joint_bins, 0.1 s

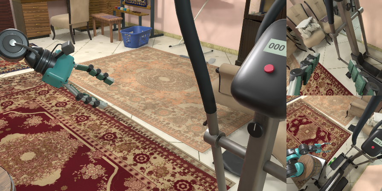R joints -53 -19 122 -24 37 -115, 558 307 1016, 67 50 -55, 21 -84 -50, 70. Camera 965 -298 1344, -39 82 -43, 90 43 0

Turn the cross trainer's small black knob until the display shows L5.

143 138 135 154 124 112 153
